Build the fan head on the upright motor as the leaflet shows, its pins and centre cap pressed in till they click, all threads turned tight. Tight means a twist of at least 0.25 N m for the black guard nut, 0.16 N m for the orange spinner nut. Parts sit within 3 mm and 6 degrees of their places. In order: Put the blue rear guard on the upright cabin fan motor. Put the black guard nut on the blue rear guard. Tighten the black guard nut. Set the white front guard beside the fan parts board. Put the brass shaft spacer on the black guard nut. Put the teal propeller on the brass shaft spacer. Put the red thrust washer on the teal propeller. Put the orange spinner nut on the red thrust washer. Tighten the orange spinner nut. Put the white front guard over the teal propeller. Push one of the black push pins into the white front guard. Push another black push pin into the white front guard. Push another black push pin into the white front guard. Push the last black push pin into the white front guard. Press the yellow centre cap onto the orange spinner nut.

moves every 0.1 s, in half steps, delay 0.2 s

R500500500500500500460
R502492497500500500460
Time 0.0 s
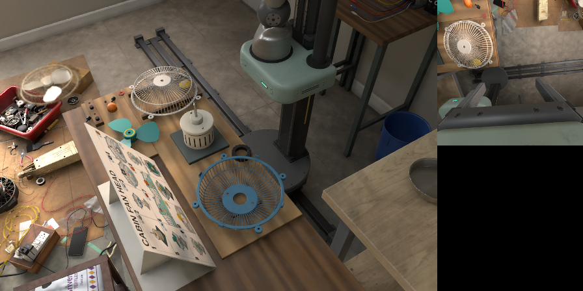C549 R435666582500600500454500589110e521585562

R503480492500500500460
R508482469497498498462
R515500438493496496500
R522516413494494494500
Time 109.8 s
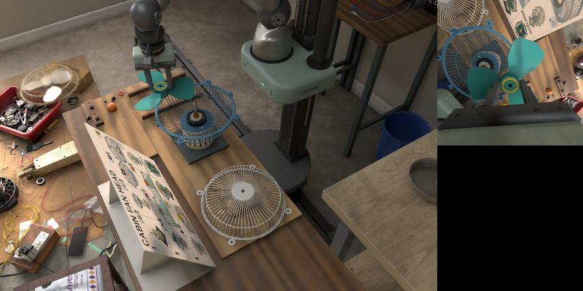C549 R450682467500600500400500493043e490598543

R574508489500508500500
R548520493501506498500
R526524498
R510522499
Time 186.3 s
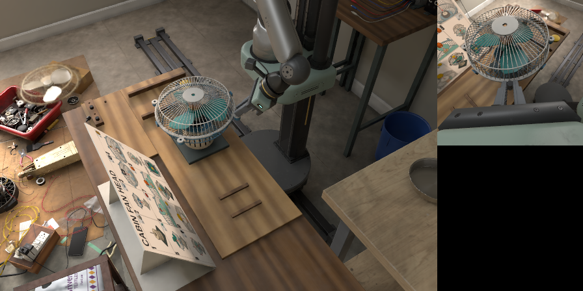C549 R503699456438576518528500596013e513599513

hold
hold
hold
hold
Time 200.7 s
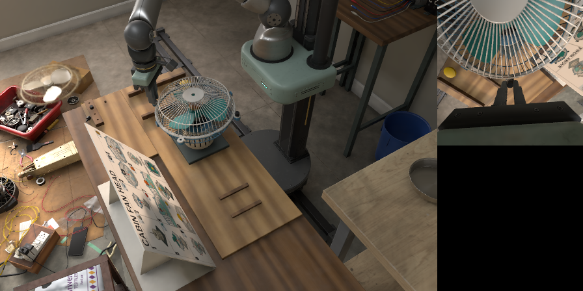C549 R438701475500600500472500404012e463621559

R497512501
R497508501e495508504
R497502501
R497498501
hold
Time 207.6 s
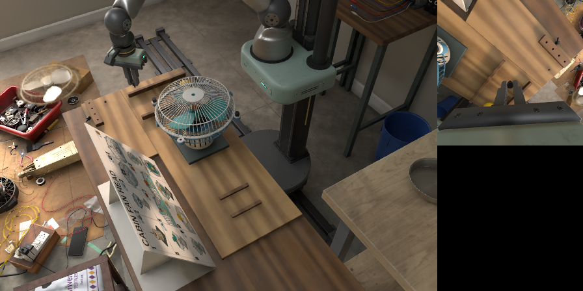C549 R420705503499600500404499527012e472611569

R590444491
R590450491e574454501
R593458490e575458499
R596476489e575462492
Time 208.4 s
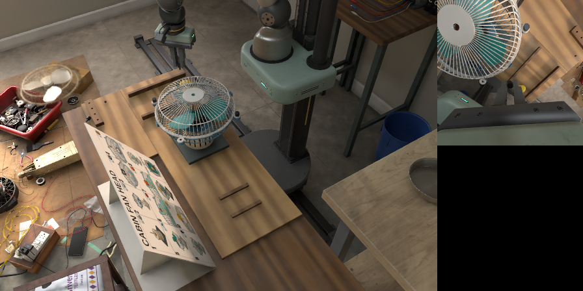C549 R464688499499600500404499527012e510588567

R557530494
R531528497
R511524498
R503514499
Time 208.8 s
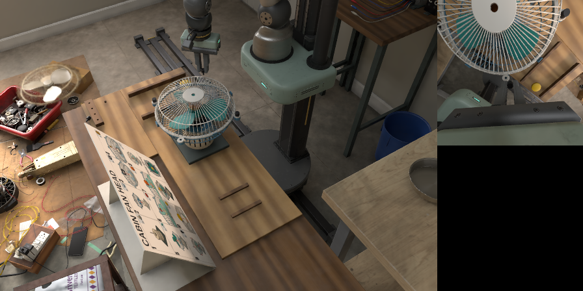C549 R479694498500600500404500527012e517586563

R500504500
hold
hold
hold
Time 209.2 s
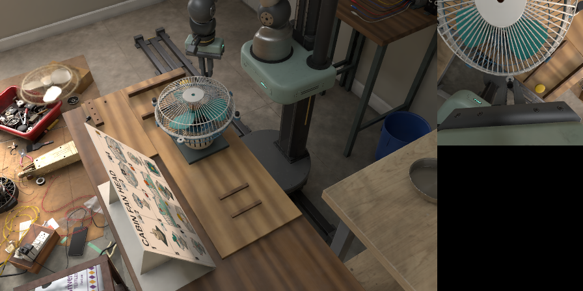C549 R480696498500600500404500527012e516586563

hold
R499506497
R499512497
R499512497
R500510500
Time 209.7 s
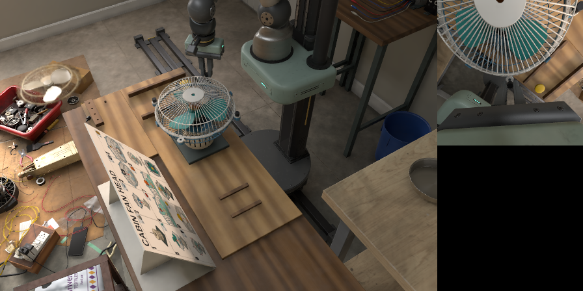C549 R480697497500600500404500527012e514586563

hold
R497504501500500500500
hold
hold
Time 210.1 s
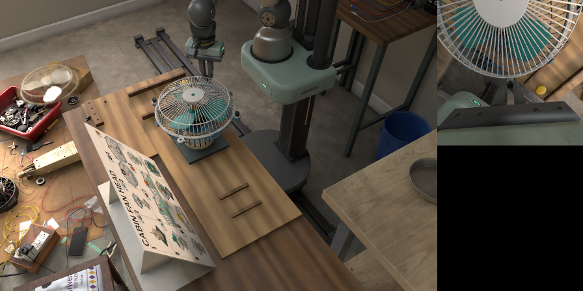C549 R480699497500600500404500527012e513586562

R497508501
R497514501
R497518501
R497518501
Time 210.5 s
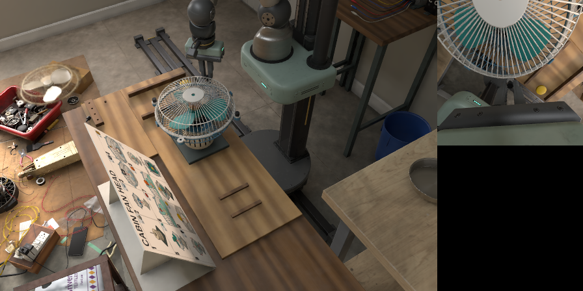C549 R480699497501600500404501527012e512587562

R498520499
R498520499
hold
hold
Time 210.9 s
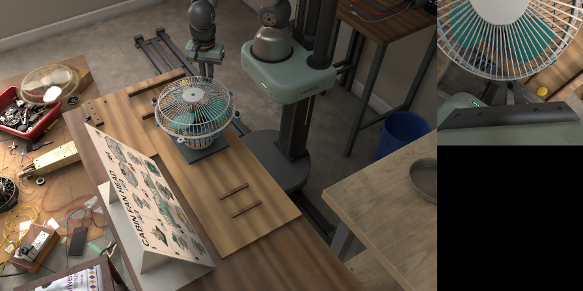C549 R480701497500600500404500527013e510587562

hold
R499506502
R500498500
hold
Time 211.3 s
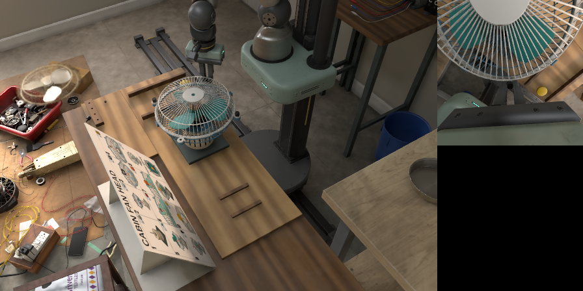C549 R480701497500600500404500527012e510587562

hold
R498498499500500500512
R498500499
hold
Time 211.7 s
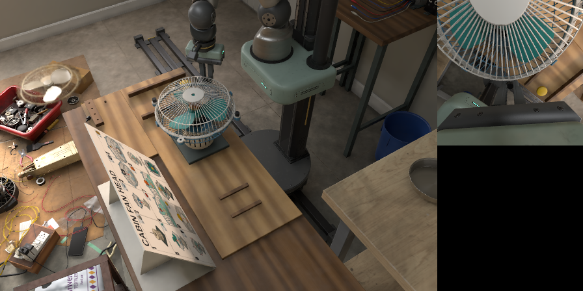C549 R480701497500600500404500527015e511587562

hold
hold
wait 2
R502480501500500500510
R497462501
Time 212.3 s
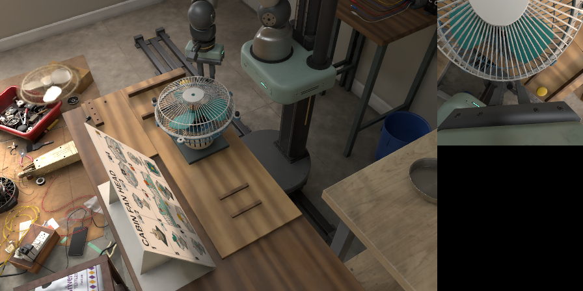C549 R480701497500600500404500527024e511587562

R478454500e516496513
R455454499
R428464500
R409476500
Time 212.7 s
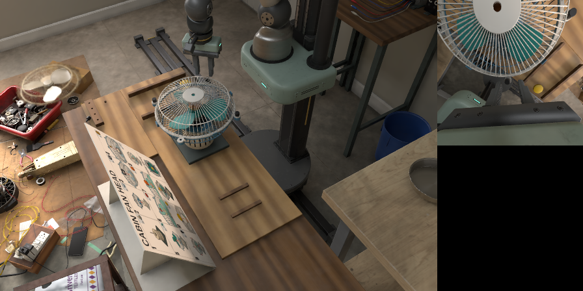C549 R477693497500600500404500527034e515586563

R400492498500504500500
R402500500500510500500
R407512498500518500500e424536502
R409526500500524500500e427540497
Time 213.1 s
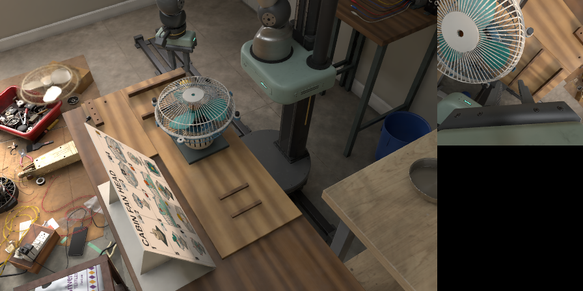C549 R455689497501600500405501531034e499592566

R412536499501528503500e433540489
R415544498501532503500
R415546498499534502500
R415548498500536500500
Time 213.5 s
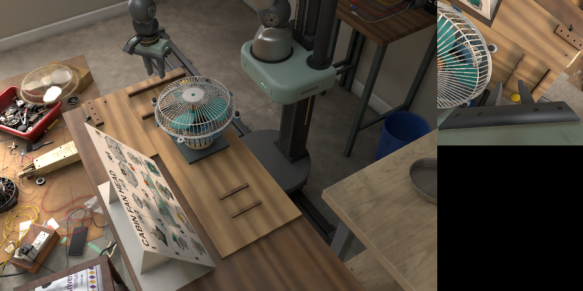C549 R435696496501600500413501550034e483601564

R415548498500536500500
R415548498499534502500
R415548498501534503500
R415546498501536503500e449560476
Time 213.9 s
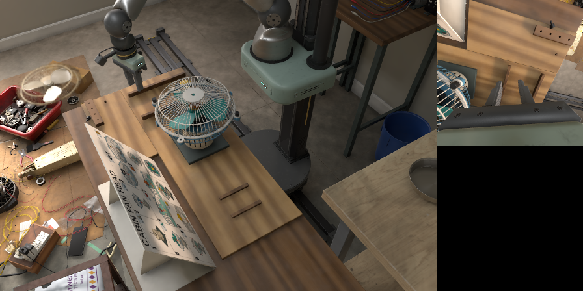C549 R419705496501600500427501569034e473609560

R415548498499536502500
R415546501499534502500
R416546497500534500500
R416548497500536500500
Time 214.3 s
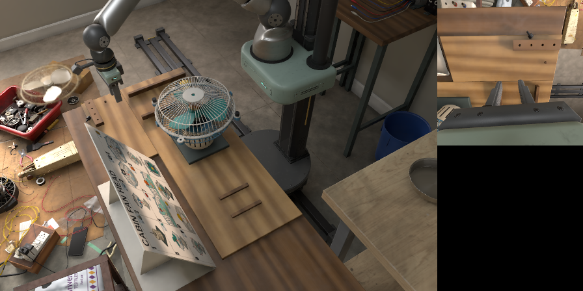C549 R400716496501600500448500585034e462623554

R416546499499534502500
R419544499501532503500
R432538498501528503500
R445530497499522502500
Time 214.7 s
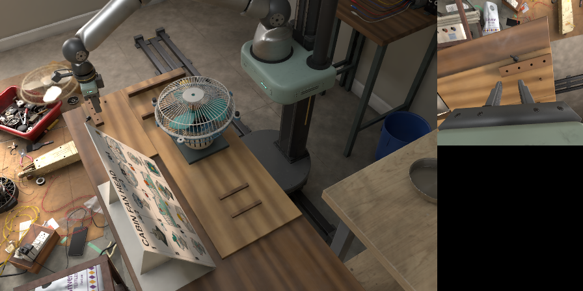C549 R381726495501600500472500596034e453639546

R460520499499516502500
R472514498500510500500
R486506500500506500500
hold
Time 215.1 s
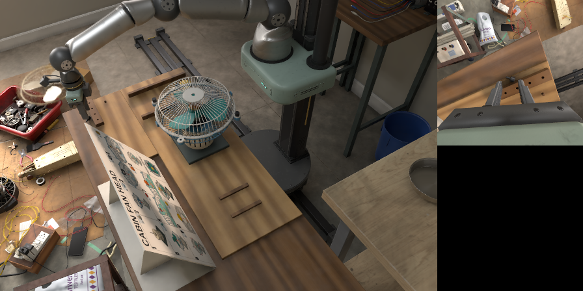C549 R370733495501600500488500599034e449659536

hold
R500500500
hold
hold
R500500500500500500494
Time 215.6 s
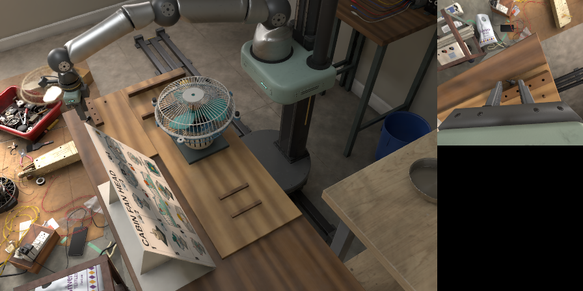C549 R369733495500600500489500599034e449660536

hold
hold
hold
R499500502500504500500
R496502509500526500500
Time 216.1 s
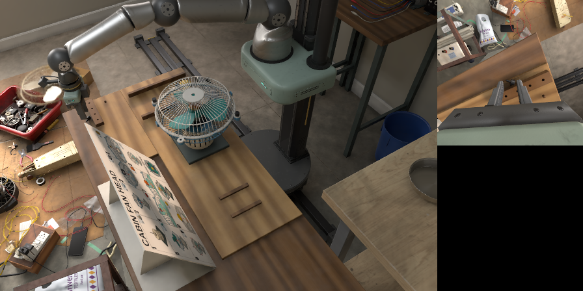C549 R369733495500600500489500599028e449660536

R495502518500550500500
R493502522500564500500
R493502522502568501500
R493504522500570500500
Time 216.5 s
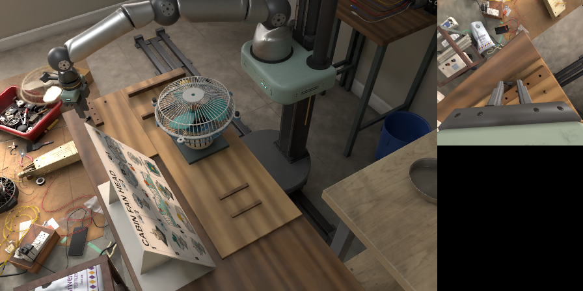C549 R369733498500600500515500599028e449659537

R492502523500570500500e498500513
R491502525500570500500e498502513
R493504522500568500500e501500510
R495502518500558500500
